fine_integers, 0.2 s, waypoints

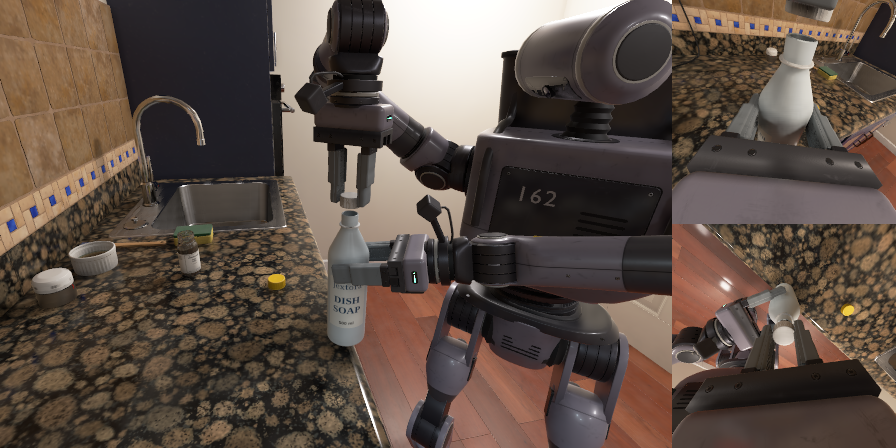R 419 -269 273, 0 1 -100, 13 -99 -1, 30. L 417 -270 161, 26 -94 -21, -97 -26 -1, 62. Camera 825 -37 425, -78 -49 -39, -54 84 3
41854,-26947,27293,-31283,-1968,-17,2950,41673,-26991,16097,15759,-12149,12790,6169

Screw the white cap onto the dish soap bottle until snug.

41806,-26906,26188,-31367,-1854,-19,0,41663,-26964,16159,15755,-12111,12767,5211
